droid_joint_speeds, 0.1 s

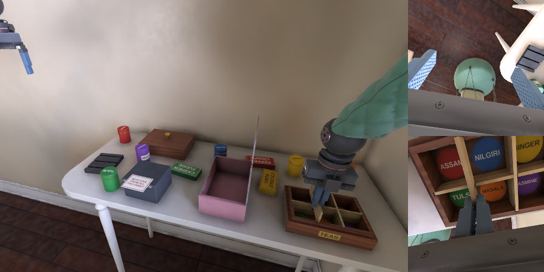R joints 32 94 -84 92 92 -38 13, 388 -844 78, 0 0 -100, -28 -96 0, 4. L joints 58 39 -61 106 68 -103 58, 750 156 351, 0 0 -100, 0 -100 0, 110. Torso joints 892. Base. Camera -23 -516 505, 88 -2 -47, -1 -100 1

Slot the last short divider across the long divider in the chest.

[-0.03, -0.06, -0.01, -0.09, 0.02, 0.04, -0.04, 1.00, 0.00, 0.00, 0.00, 0.00, 0.00, 0.00, 0.00, 0.00, 0.000, 0.000, 0.000, 0.00]
